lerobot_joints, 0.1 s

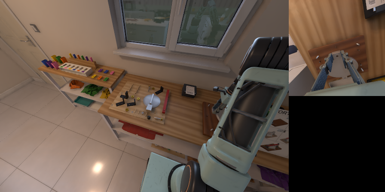R joints 7 42 -20 92 18 48 58, 538 -199 135, 2 -1 -100, 100 -4 2, 32. Torso joints 396. Base. Camera -6 160 730, 62 22 -75, 33 -94 0
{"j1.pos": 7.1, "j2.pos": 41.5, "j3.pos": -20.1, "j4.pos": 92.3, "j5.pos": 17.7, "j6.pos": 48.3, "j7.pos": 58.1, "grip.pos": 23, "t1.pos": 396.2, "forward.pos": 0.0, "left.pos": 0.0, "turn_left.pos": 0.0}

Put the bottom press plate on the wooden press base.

{"j1.pos": 7.3, "j2.pos": 43.7, "j3.pos": -18.7, "j4.pos": 92.9, "j5.pos": 19.3, "j6.pos": 46.2, "j7.pos": 57.8, "grip.pos": 0, "t1.pos": 396.4, "forward.pos": 0.0, "left.pos": 0.2, "turn_left.pos": 0.0}
